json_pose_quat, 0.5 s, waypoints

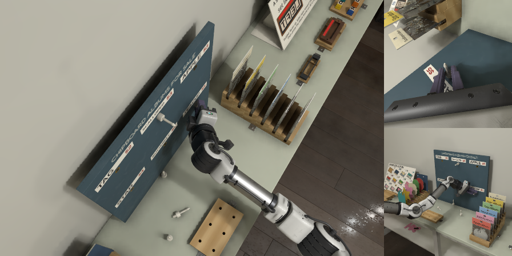R 1037 -205 184, 65 -59 -48, -9 57 -82, 17. Base. Camera 736 147 1162, 26 -27 -93, -73 -68 0
{"arm": {"position": [1.037, -0.205, 0.184], "rotation": [0.286, -0.200, 0.837, -0.421], "gripper": 0.017}, "base": [0.000, 0.000, 0.000]}

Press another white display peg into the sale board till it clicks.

{"arm": {"position": [1.037, -0.205, 0.183], "rotation": [0.283, -0.201, 0.838, -0.420], "gripper": 0.035}}
